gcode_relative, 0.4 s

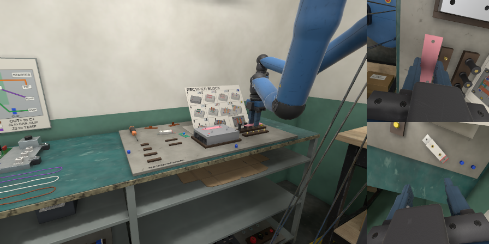R 681 -216 219, 0 0 -100, 87 50 0, 60. L 441 43 108, 0 0 -100, 100 2 0, 27. Base. Camera -265 752 386, 88 -37 -28, -39 -92 -1

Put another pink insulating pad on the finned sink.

T2 G91 G1 X20.7 Y107.6 Z9.2 A-0.3 B0.3 C0.5 S15.5
